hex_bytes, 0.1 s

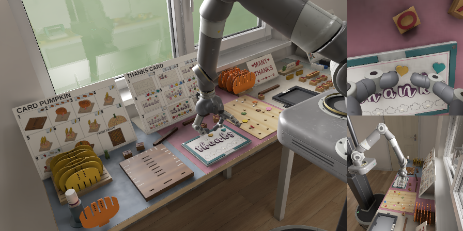R 97 665 972, 5 100 2, 93 -6 37, 18, tips 0 -22 158, 30 118 163, 0 19 160, -30 117 163. Base. Camera 701, -5 51 86, 99 10 0

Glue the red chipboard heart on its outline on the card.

7C09037BE802802713F078008117FF8008008008007E7800800800800800800800
